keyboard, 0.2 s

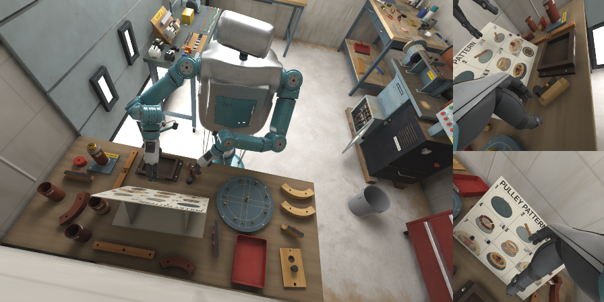R -199 762 404, 0 100 0, -4 0 -100, 96, tips 15 -12 123, 21 106 124, 4 106 125. L -10 926 494, 0 100 0, 80 0 60, 43, tips 15 -18 125, 21 -76 125, 4 -76 125. Base. Camera 1877, 10 83 55, 99 -11 0

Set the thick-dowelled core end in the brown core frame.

L> a8 r2 w2
